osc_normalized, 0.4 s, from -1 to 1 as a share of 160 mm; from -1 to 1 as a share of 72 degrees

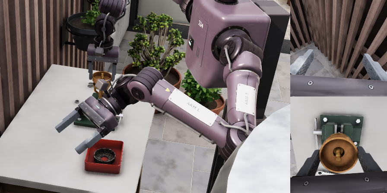R 425 -142 995, 0 0 -100, 98 -22 0, 72. L 580 359 1091, 80 37 -47, 42 -91 0, 98. Base. Camera 662 1371 1839, -22 -83 -51, -97 21 9

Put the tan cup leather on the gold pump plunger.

[-0.004, 0.012, -0.053, 0.000, 0.000, 0.000, -0.26, 0.000, 0.000, 0.000, 0.000, 0.000, 0.000, -0.78, 0.000, 0.000, 0.000]
